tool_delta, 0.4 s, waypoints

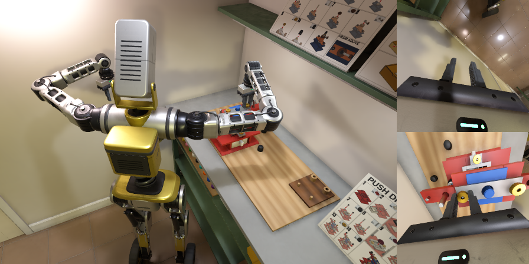R 254 739 1050, 0 100 0, -89 0 -46, 24. L -467 743 1126, -1 100 -1, -59 -1 -81, 32. Base. Camera 987, 0 66 75, 100 0 0

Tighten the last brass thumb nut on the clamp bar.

R500500500500500501515 L500500500 B500500500
